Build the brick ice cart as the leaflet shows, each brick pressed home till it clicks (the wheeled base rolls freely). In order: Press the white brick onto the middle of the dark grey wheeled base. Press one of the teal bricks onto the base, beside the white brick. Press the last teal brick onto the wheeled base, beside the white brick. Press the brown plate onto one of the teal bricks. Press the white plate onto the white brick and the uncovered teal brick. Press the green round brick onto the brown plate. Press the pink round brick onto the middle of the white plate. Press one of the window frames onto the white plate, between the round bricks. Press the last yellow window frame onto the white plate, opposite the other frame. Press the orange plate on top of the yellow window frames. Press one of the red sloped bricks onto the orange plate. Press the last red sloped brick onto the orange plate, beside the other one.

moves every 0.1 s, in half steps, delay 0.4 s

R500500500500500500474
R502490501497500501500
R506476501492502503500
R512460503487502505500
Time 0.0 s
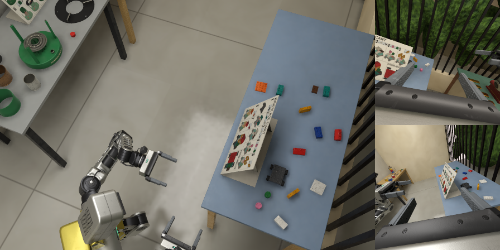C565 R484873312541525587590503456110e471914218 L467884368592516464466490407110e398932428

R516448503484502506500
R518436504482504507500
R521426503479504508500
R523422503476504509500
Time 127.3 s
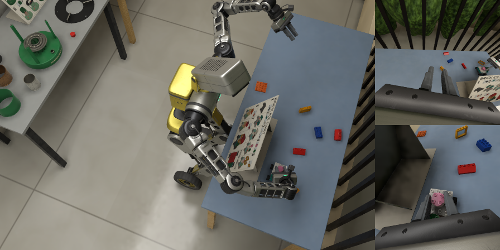C565 R600957397501567575600500499030e533895359 L619875537565557450439500421020e529882591

R499510499499500501500
R499506499
R500502500
hold
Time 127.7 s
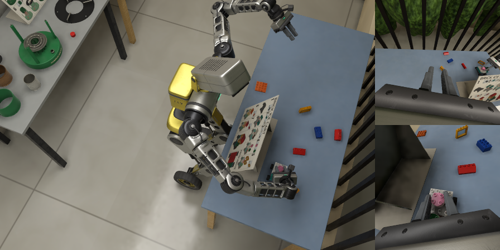C565 R600957397500567575600500499030e533895359 L618875538565557450439500421020e529882591

hold
R500502500500500500520 L500500500500500500540
L500500500500500500540
L500500500500500500540
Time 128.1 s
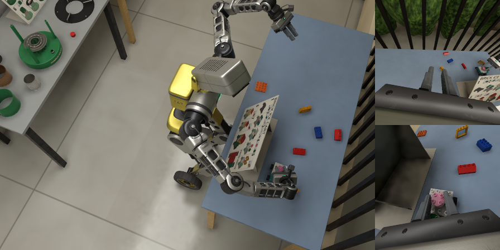C565 R600957396500567574600500499030e533895358 L619875537565558450439500421020e529882591

L500500500500500500534
hold
hold
R500496500 L501504499
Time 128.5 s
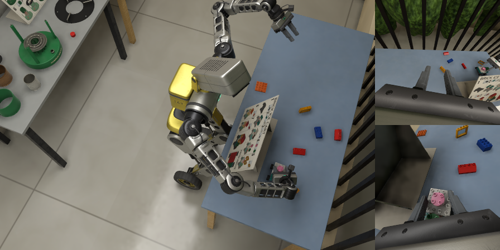C565 R600958396500567574600500499050e533895358 L619875537565558450439500421060e529882591

R500478494e498482493 L507516490500504500500
R500458489e495470487 L511532480501508501500
R501440484500506500500 L516550468501512501500
R502426480501514501500 L521564460501516501500
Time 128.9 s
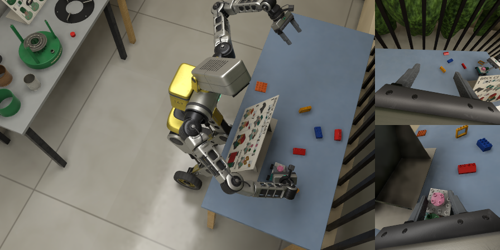C565 R600957396500567574600500499050e533895358 L619875537565558450439500421084e529882591

R505414472503524500500 L527574451503520503500
R507408466503532500500 L531582447503520503500
R506412464503536500500 L532586445503520503500
R506418464504536498500 L532586445503522503500e556492495
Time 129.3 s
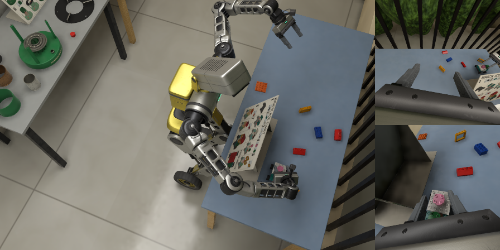C565 R600948394503567574600500496050e529888354 L622883532561558446434500425084e531881591

R507422466504536498500 L532586445503522503500e562496492
R507422466503536500500 L532586445503522503500
R507422466503536500500e454458485 L531586447503520503500
R506422464503538497500 L529586445503520503500
